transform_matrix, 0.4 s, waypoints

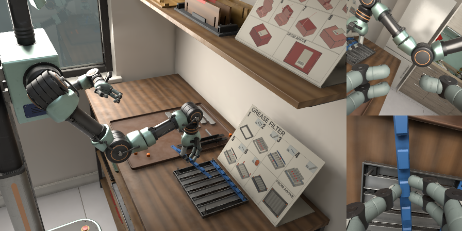R 581 -287 74, 4 1 -100, 98 19 4, 7, tips 0 -11 145, 12 13 147, -12 13 147. L 354 46 254, 5 -100 -2, -87 -5 49, 33, tips 0 26 129, 12 -24 130, -12 -25 131. Base. Camera 3 -1205 974, 40 75 -53, 89 -46 2
right matrix: -0.185 0.982 0.037 0.581 0.983 0.185 0.009 -0.287 0.002 0.038 -0.999 0.074; gripper: 0.007; thumb: 0.000 -0.011 0.145; index: 0.012 0.013 0.147; middle: -0.012 0.013 0.147
left matrix: 0.487 -0.872 0.052 0.354 0.012 -0.053 -0.999 0.046 0.873 0.487 -0.016 0.254; gripper: 0.033; thumb: 0.000 0.026 0.129; index: 0.012 -0.024 0.130; middle: -0.012 -0.025 0.131
base: 0.000 0.000 0.000

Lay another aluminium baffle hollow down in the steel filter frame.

right matrix: -0.188 0.981 0.038 0.581 0.982 0.188 0.008 -0.286 0.001 0.039 -0.999 0.074; gripper: 0.000; thumb: 0.000 -0.001 0.141; index: 0.012 0.005 0.144; middle: -0.012 0.005 0.143
left matrix: 0.487 -0.872 0.053 0.354 0.012 -0.054 -0.998 0.046 0.873 0.487 -0.016 0.254; middle: -0.012 -0.025 0.130
base: 0.014 0.007 -0.177
